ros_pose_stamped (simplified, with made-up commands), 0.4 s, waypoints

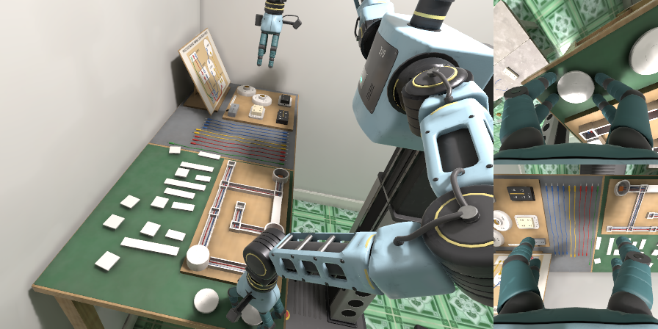R 390 -264 361, 0 0 -100, 0 100 0, 112, tips 19 -66 131, 19 66 131, -19 66 131, -19 -66 131. L 304 411 14, 0 0 -100, 86 -51 0, 53, tips 18 35 131, 19 -35 131, -19 -35 131, -19 35 131. Base. Camera 340 716 658, 6 -79 -62, -98 -15 10
right_pose: {position: {x: 0.3903, y: -0.2639, z: 0.3608}, orientation: {x: 0.000, y: -1.000, z: 0.000, w: 0.000}}
right_gripper: {position: 0.1117}
right_thumb: {thumb_x: 0.0186, thumb_y: -0.0659, thumb_z: 0.1312}
right_index: {index_x: 0.0186, index_y: 0.0657, index_z: 0.1312}
right_middle: {middle_x: -0.0186, middle_y: 0.0657, middle_z: 0.1312}
right_ring: {ring_x: -0.0186, ring_y: -0.0657, ring_z: 0.1312}
left_pose: {position: {x: 0.3036, y: 0.4115, z: 0.0144}, orientation: {x: -0.870, y: -0.492, z: 0.001, w: 0.001}}
left_gripper: {position: 0.0535}
left_thumb: {thumb_x: 0.0181, thumb_y: 0.0347, thumb_z: 0.1310}
left_index: {index_x: 0.0186, index_y: -0.0350, index_z: 0.1311}
left_middle: {middle_x: -0.0186, middle_y: -0.0350, middle_z: 0.1307}
left_ring: {ring_x: -0.0186, ring_y: 0.0351, ring_z: 0.1309}
base: {forward: 0.0000, left: 0.0000, turn_left: 0.000}

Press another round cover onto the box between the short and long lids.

right_pose: {position: {x: 0.3904, y: -0.2638, z: 0.3607}, orientation: {x: 0.000, y: -1.000, z: -0.001, w: 0.001}}
left_pose: {position: {x: 0.3036, y: 0.4119, z: 0.0134}, orientation: {x: -0.870, y: -0.493, z: 0.000, w: 0.001}}
left_gripper: {position: 0.0321}
left_thumb: {thumb_x: 0.0191, thumb_y: 0.0297, thumb_z: 0.1310}
left_index: {index_x: 0.0186, index_y: -0.0300, index_z: 0.1311}
left_middle: {middle_x: -0.0186, middle_y: -0.0300, middle_z: 0.1307}
left_ring: {ring_x: -0.0186, ring_y: 0.0301, ring_z: 0.1309}
base: {forward: -0.0001, left: 0.0001, turn_left: 0.000}
